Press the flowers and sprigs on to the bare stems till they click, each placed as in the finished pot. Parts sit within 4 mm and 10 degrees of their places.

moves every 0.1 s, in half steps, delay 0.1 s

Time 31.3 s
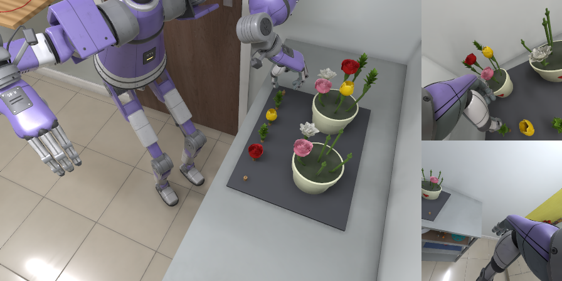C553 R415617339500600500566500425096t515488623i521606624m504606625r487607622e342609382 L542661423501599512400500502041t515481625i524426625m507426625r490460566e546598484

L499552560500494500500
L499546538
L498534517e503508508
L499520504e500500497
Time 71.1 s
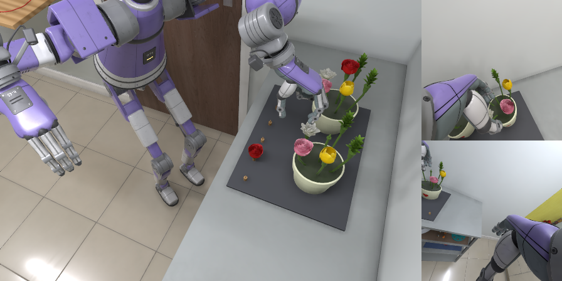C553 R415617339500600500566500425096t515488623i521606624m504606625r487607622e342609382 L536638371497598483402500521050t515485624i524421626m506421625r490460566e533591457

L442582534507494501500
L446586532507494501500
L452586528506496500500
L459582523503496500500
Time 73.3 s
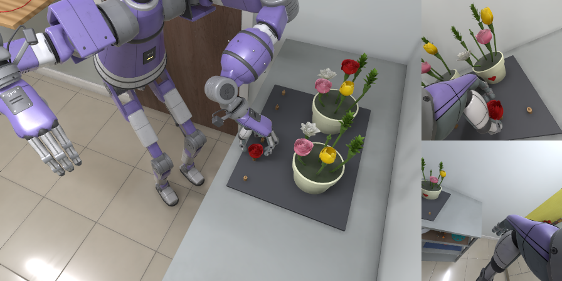C553 R415617339500600500566500425096t515488623i521606624m504606625r487607622e342609382 L518687382498599488401500515050t515486624i524421626m506421625r490460566e534611449

Lt500496500i500503500m500503500
Lt500494500i500505500m500505500
Lt500494500i500505500m500505500
Lt500496500i500505500m500505500
Lt500496500i500505500m500505500
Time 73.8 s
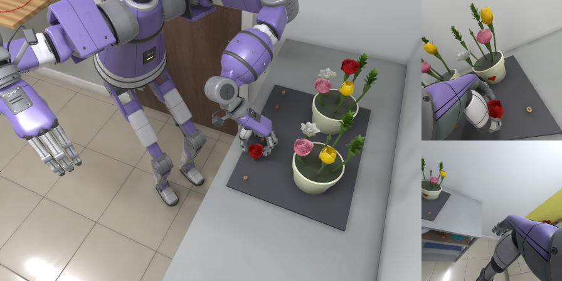C553 R415617339500600500566500425096t515488623i521606624m504606625r487607622e342609382 L518687382498599488401500515040t515480624i524425626m506425625r490460566e534611449

Li500505500m500505500
Lt500501500i500501500m500505500
Lt500495499i500502499m500502499
Lt501489498i499504499m500503498r500500498
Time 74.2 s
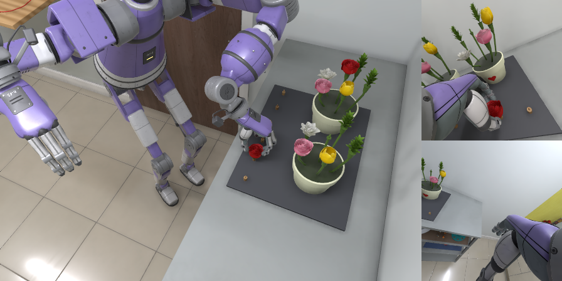C553 R415617339500600500566500425096t515488623i521606624m504606625r487607622e342609382 L518687382498599488401500515036t515480625i524429626m506430626r490460566e534611449

Lt501486497i499506499m500503498r500500497
Lt501490498i500505499
Li500506499m500505499r500500497
Lt500491499r500500497
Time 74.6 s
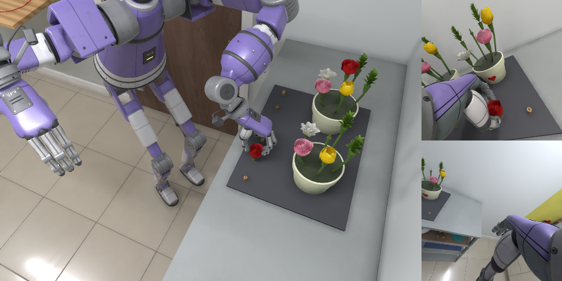C553 R415617339500600500566500425096t515488623i521606624m504606625r487607622e342609382 L518687382498599488401500515032t515477624i524429625m506430625r490460563e534611449

Lt500490498i499506499m500505499
Li499506499m500505499r500500497
L500498500t501489498i499506499
L500486500t501489498m500506499r500499497
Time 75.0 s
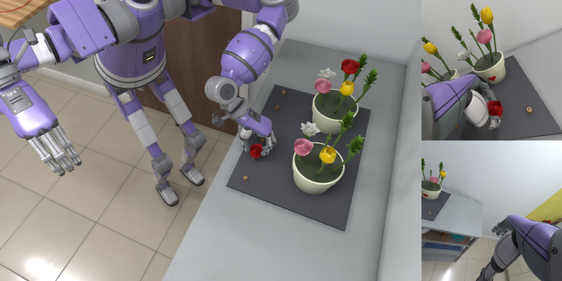C553 R415617339500600500566500425096t515488623i521606624m504606625r487607622e342609382 L518687382498599488401500515031t515476624i524431625m506431625r490459560e534611449

L501468498
L505446497t501488498m500505498
L512428495i500506499m500505498r500499499
L522414493
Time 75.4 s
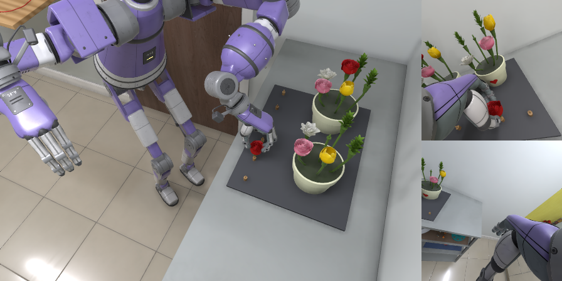C553 R415617339500600500566500425096t515488623i521606624m504606625r487607622e342609382 L518681381498599487401500515030t515476624i523431625m506432625r490459557e534608450

L530406489
L537404484t501488497i499506498m500506498r500499499
L545408481
L555416476
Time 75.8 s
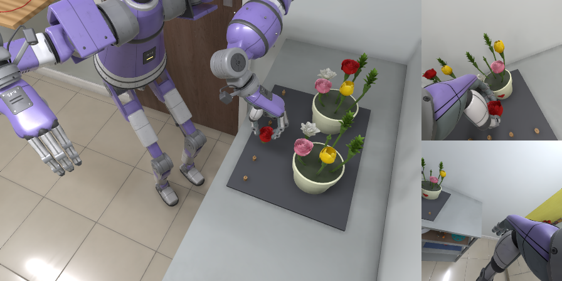C553 R415617339500600500566500425096t515488623i521606624m504606625r487607622e342609382 L524662379498599487401500515029t515475624i524432625m507432625r490457556e535599454

L563420473t501488497i499506499m499506498
L570426471
L571432469
L574436466
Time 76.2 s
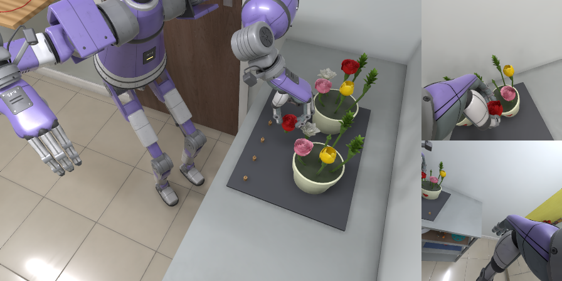C553 R415617339500600500566500425096t515488623i521606624m504606625r487607622e342609382 L537645374498599488401499515028t515475624i524431625m506432625r490457555e534594457

L574440466
L573450468
L564466471
L544492483
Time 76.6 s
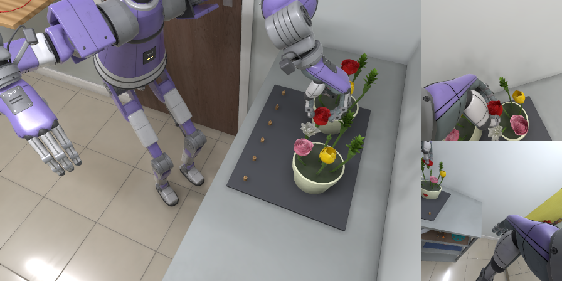C553 R415617339500600500566500425096t515488623i521606624m504606625r487607622e342609382 L552632367497599488401499515028t515475624i523431625m506432625r490457555e531592452

L523512491
L508516497
hold
hold
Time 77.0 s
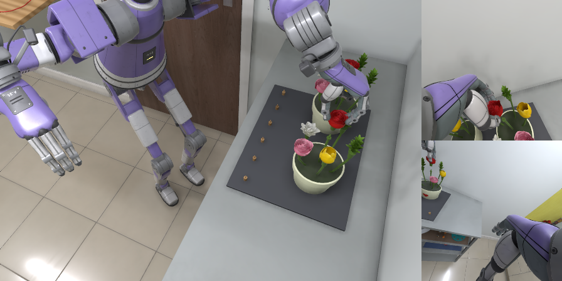C553 R415617339500600500566500425096t515488623i521606624m504606625r487607622e342609382 L559633364498599488401500515030t515476624i524431625m506432625r490457555e529594450

hold
hold
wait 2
L500502500
L500506500
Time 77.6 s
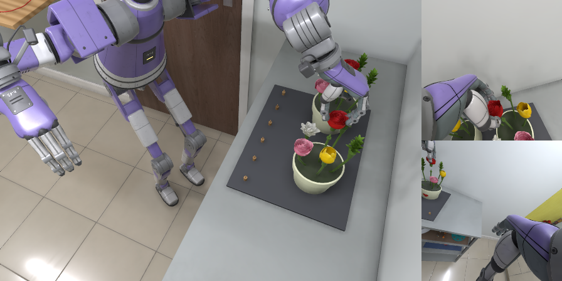C553 R415617339500600500566500425096t515488623i521606624m504606625r487607622e342609382 L559633364498599488401500515033t515478624i524430626m506431625r490457555e530594450

L500510500
L500512500
L498512499
L498514499
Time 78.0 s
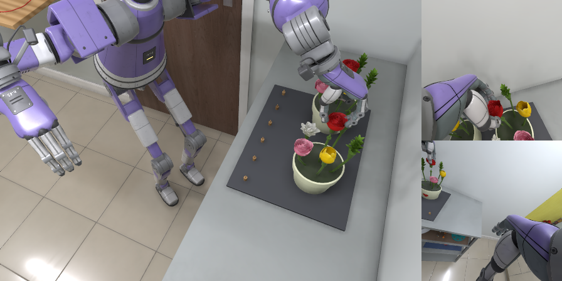C553 R415617339500600500566500425096t515488623i521606624m504606625r487607622e342609382 L559635364498599488401500515033t515478624i524430626m506431625r490457555e530595450

L500514500
L500512500
L500512500
L500512500
